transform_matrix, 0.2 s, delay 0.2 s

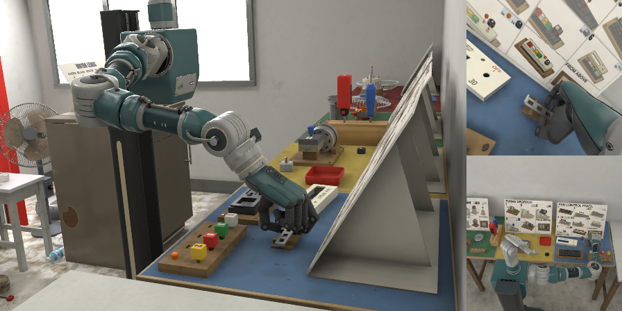R 578 -516 11, 0 1 -100, 100 2 0, 14, tips 17 27 106, 17 67 108, 6 43 75, -10 40 66, -22 39 59. Camera 824 -1332 383, -38 89 -24, 92 38 -6
matrix: -0.017 1.000 0.002 0.578 1.000 0.017 0.012 -0.516 0.012 0.003 -1.000 0.011; gripper: 0.014; thumb: 0.017 0.027 0.106; index: 0.017 0.067 0.108; middle: 0.006 0.043 0.075; ring: -0.010 0.040 0.066; little: -0.022 0.039 0.059

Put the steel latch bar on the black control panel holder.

matrix: -0.017 1.000 0.002 0.578 1.000 0.017 0.011 -0.516 0.011 0.003 -1.000 0.009; middle: 0.006 0.044 0.075; little: -0.021 0.039 0.059
